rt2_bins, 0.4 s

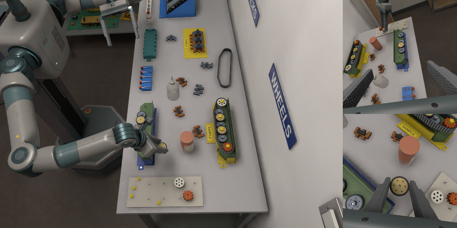R 698 -443 137, 37 29 -88, 63 -78 1, 45. L 486 -5 331, 26 -71 -66, -96 -16 -22, 128. Base. Camera 844 -901 1122, -10 53 -84, 99 10 -6

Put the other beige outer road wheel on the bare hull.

0 75 166 133 128 129 184 185 128 128 128 128 128 128 0 128 128 128
